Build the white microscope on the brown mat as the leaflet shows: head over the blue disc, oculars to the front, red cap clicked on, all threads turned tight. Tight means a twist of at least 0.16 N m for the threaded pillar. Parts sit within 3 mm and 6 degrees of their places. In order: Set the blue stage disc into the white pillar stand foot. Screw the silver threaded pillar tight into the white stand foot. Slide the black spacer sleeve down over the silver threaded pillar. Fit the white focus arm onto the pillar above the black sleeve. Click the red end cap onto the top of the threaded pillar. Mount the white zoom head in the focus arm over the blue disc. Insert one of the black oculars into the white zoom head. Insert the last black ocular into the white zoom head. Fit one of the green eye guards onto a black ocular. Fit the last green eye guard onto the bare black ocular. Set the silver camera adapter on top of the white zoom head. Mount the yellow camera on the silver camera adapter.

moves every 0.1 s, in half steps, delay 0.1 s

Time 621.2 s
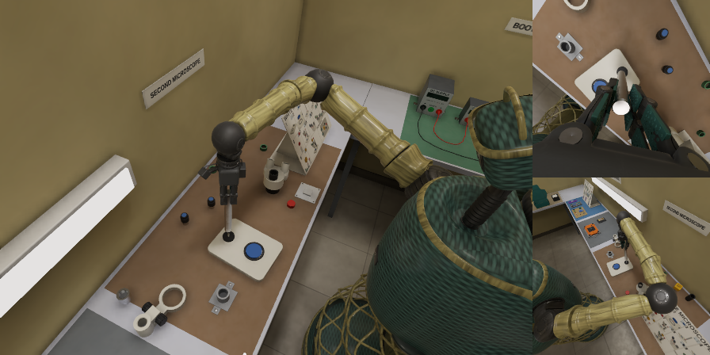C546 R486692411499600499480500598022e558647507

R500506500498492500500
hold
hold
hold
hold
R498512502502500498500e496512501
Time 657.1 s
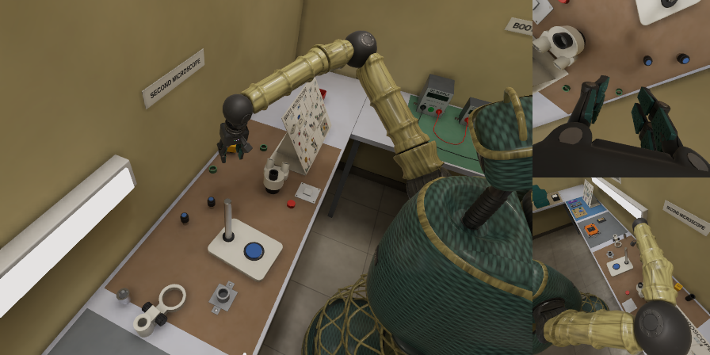C546 R485689463485594531409500458050e591614515

R505538617522486510500e549528546
R507538617518488509500e553534547
R508538616514490508500e555538547
R510536616511492506500e555540545
R512538616509494506500e557544545
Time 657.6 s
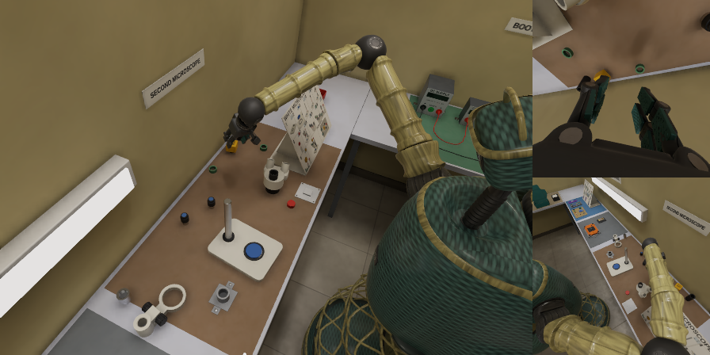C546 R486699492474586543414500448050e603621526

R514540615509494506500e558546542
R518540615509494505500e558546539
R520540612507494505500e557548537
R521538606507496505500e557546533
R521536596507498503500e547542526
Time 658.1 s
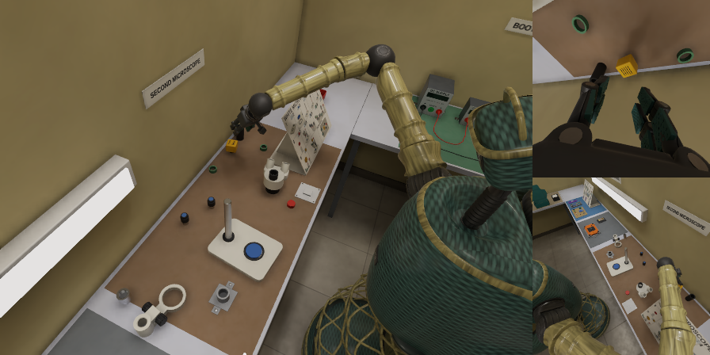C546 R490710528467581548418500443050e622636539

R520532578505498503500
R517528562
R514520546502498502500
R510514531
R505508515
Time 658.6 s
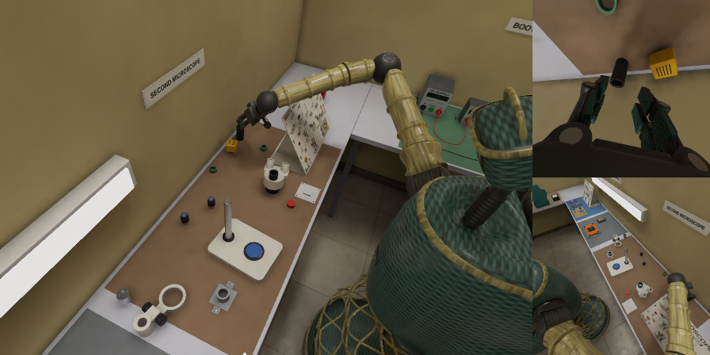C546 R495718546464579549419500442050e630643542

R501502504
hold
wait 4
R501496496
hold
R500498498
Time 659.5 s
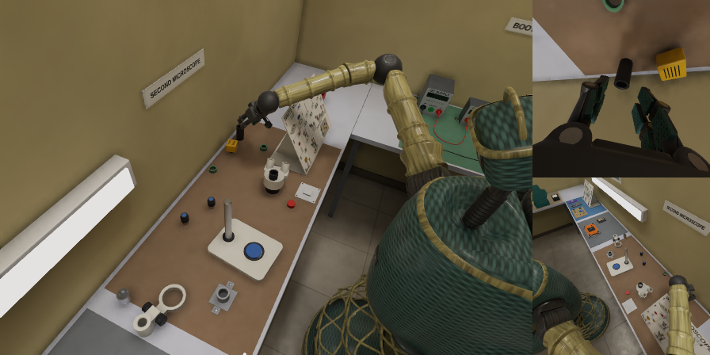C546 R495719547464579550419500442050e630643543

hold
hold
hold
Re496472491
Re489450482
Re486444478
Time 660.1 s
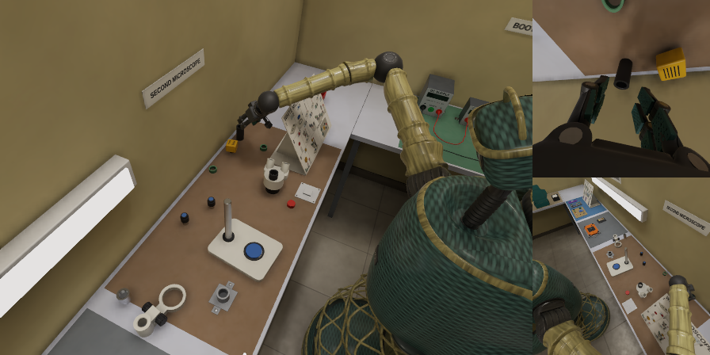C546 R495719548464579550419500442050e630641542

Re486444476
Re483444473
R500498500e483442471
Re480440467
Re477440463
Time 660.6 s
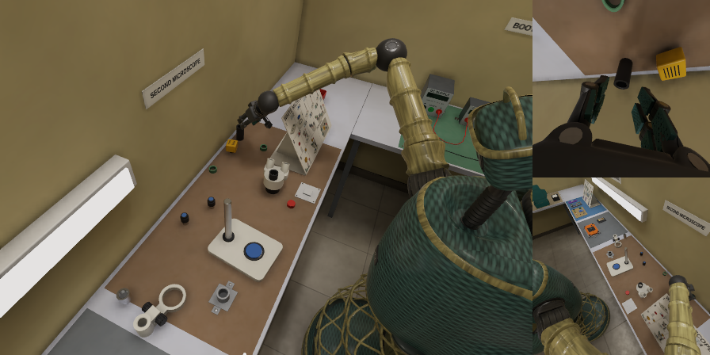C546 R495719548464579550419500442050e624622533

R502498498e475440460
R502498500e475444460
R500496500e483466475
hold
hold
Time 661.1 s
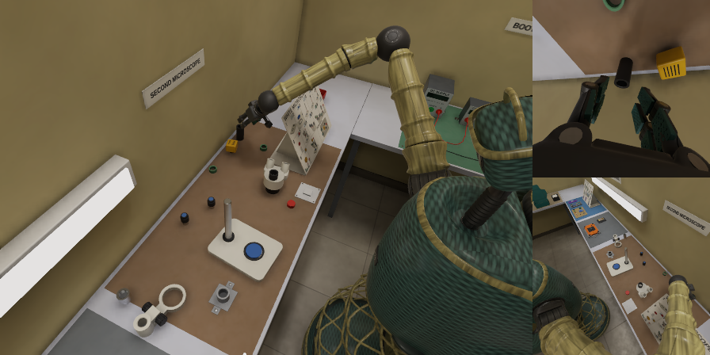C546 R495719547464579550419500442050e619611525

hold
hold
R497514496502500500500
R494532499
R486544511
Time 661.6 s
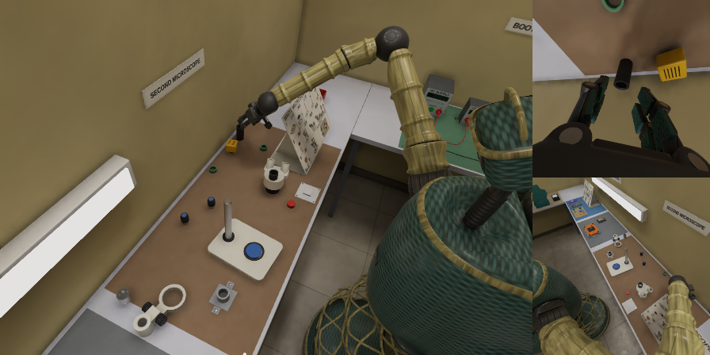C546 R495722547464579550419500442050e617612525

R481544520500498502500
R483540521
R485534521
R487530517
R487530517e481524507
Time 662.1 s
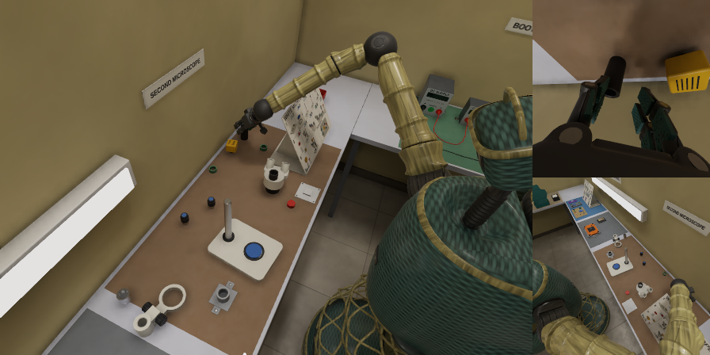C546 R490732553464578550419500441051e610618526

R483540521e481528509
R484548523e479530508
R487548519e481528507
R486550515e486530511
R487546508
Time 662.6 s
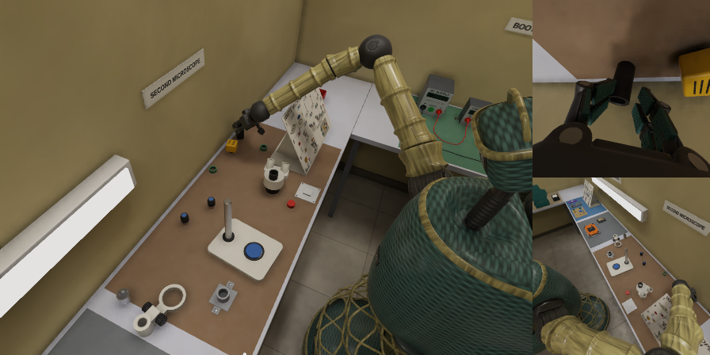C546 R488736558464577553419502442050e605621527

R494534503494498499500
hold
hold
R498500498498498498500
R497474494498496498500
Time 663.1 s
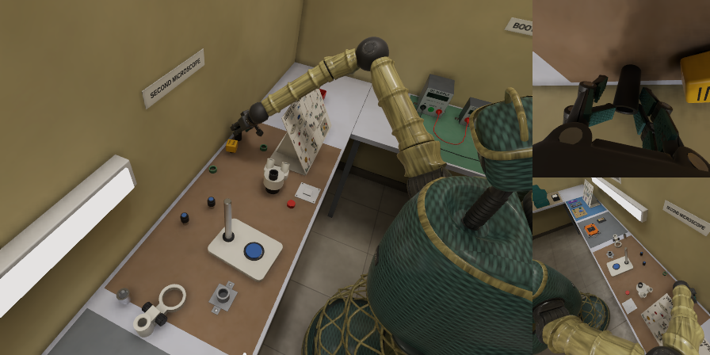C546 R486738558463578550419500441054e605622527

R496442489500486500500
R499422482500478500500e549472503
R510426478500474500500e562476507
R513454481500480500500e550486505
hold
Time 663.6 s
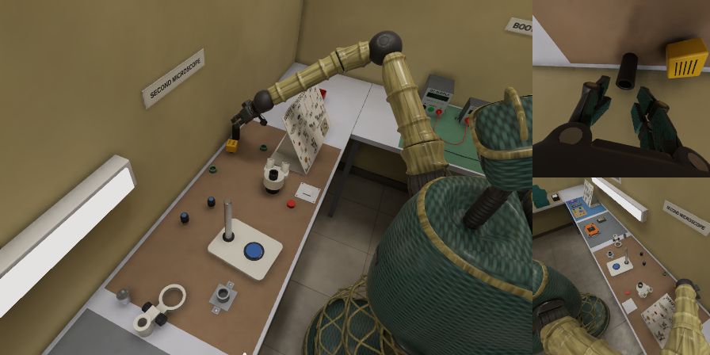C546 R488722554455578543431500427048e618616528

R500498498
hold
Re489482486
Re474460466
Re466450455
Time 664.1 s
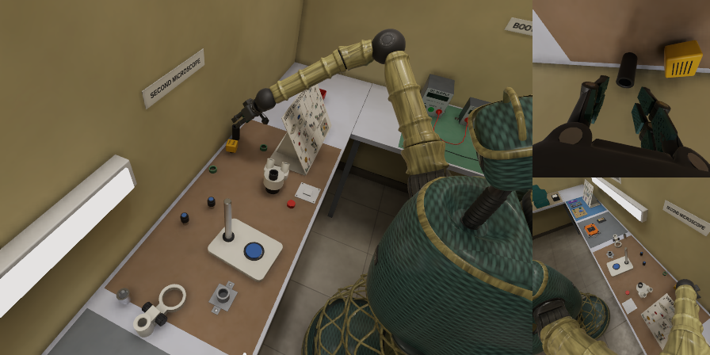C546 R488722554455578543432500427050e615612524

Re463450452
R502496500e461452450
Re458454447
Re456458445
R500498498e453462443
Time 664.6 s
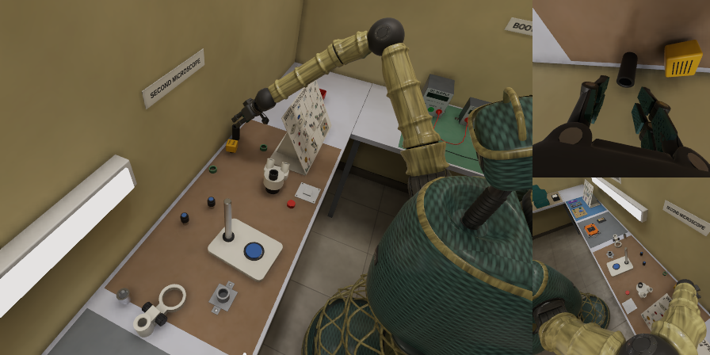C546 R488722554455578543432500427050e604599510

Re453464441
Re453468439
R500498498e450472438
R500496498e450476438
Re448480436
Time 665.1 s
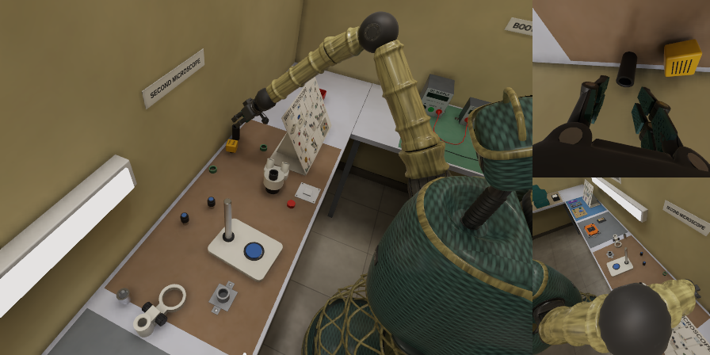C546 R488722553455578542432500427050e591591494

Re448486436
Re448490436
R500498500e448492434
Re448496436
R500498498e453502441
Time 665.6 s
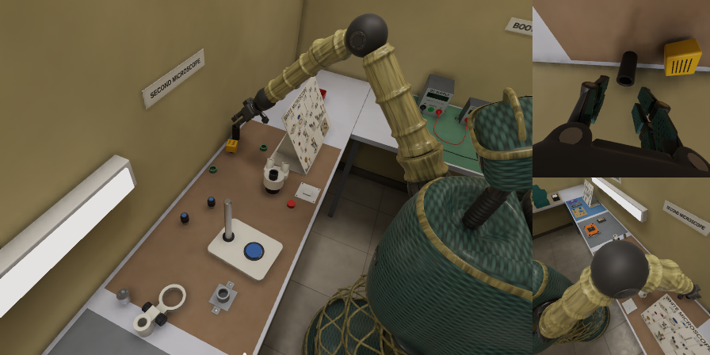C546 R488722554455578542432500427050e577589476

Re456504445
R502498500500500500500e453508441
Re448512438
Re448516438
Re448522438
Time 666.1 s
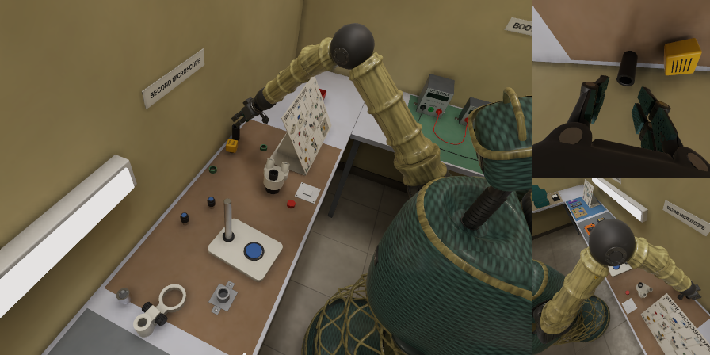C546 R488722554454578542432500427050e563591460

R500498498e448526438
Re449528440
Re451532442
Re451536444
R498500500e454538447
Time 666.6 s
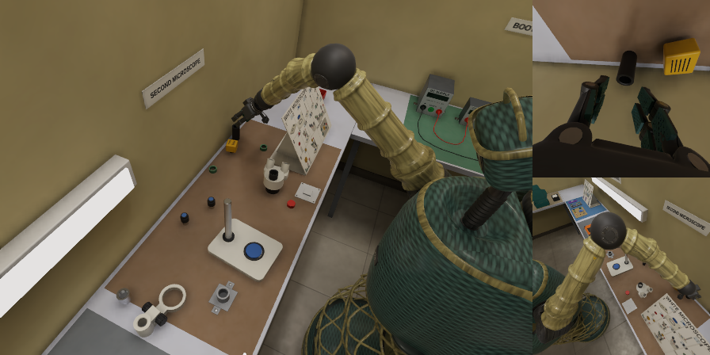C546 R488722553455578542432500427050e550599444

R498498498e469528463
hold
hold
hold
hold
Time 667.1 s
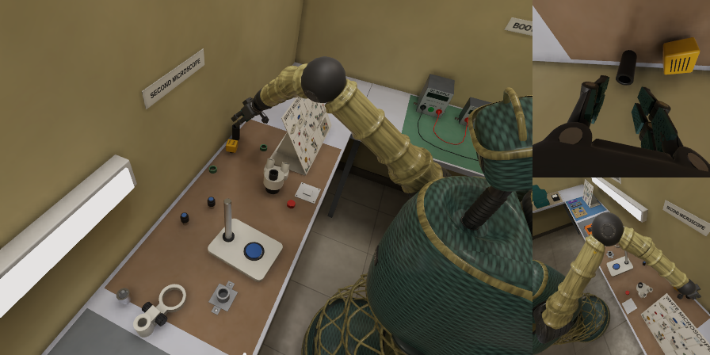C546 R488722553455578543431500427050e546603439

hold
R503508504500488500518
R503518506500476500500
R501524508500470500500
R499524504500470498500
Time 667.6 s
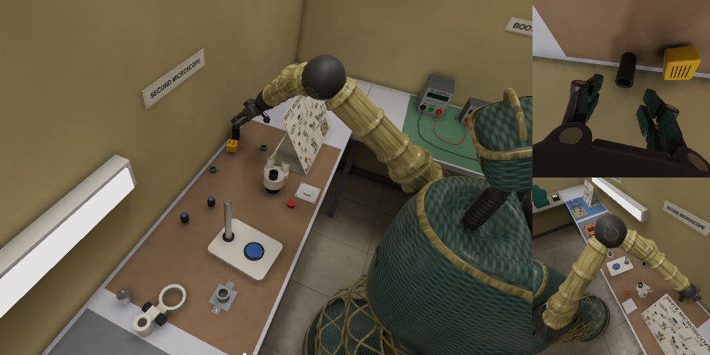C546 R488725555449578535443500418068e547604446

R498522502500472498500
R496522503500476500500
R493524505500486500500
R489528506
R487530504
